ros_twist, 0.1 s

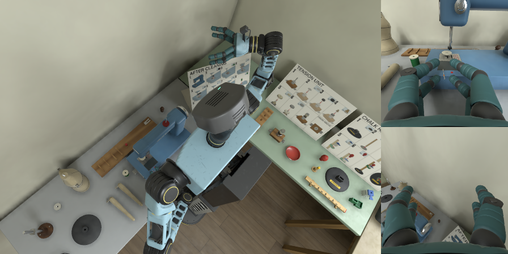R 302 -266 619, 78 56 -28, 61 -79 10, 112, tips 19 -66 131, 19 66 131, -19 66 131, -19 -66 131. L 197 167 70, 99 -1 -14, -1 -100 1, 17, tips 19 17 131, 19 -16 131, -19 -16 131, -19 17 131. Base. Camera -2 308 1290, 18 -35 -92, -73 -68 12

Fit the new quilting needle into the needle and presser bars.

right_twist: {linear: {x: 0.000, y: 0.000, z: 0.000}, angular: {x: 0.00, y: 0.00, z: 0.00}}
right_gripper: {position: 0.112}
right_thumb: {thumb_x: 0.000, thumb_y: 0.000, thumb_z: 0.000}
right_index: {index_x: 0.000, index_y: 0.000, index_z: 0.000}
right_middle: {middle_x: 0.000, middle_y: 0.000, middle_z: 0.000}
right_ring: {ring_x: 0.000, ring_y: 0.000, ring_z: 0.000}
left_twist: {linear: {x: 0.000, y: 0.000, z: 0.000}, angular: {x: 0.00, y: 0.00, z: 0.00}}
left_gripper: {position: 0.006}
left_thumb: {thumb_x: 0.000, thumb_y: 0.000, thumb_z: 0.000}
left_index: {index_x: 0.000, index_y: 0.000, index_z: 0.000}
left_middle: {middle_x: 0.000, middle_y: 0.010, middle_z: 0.000}
left_ring: {ring_x: 0.000, ring_y: 0.000, ring_z: 0.000}
cmd_vel: {linear: {x: 0.000, y: 0.000}, angular: {z: 0.00}}
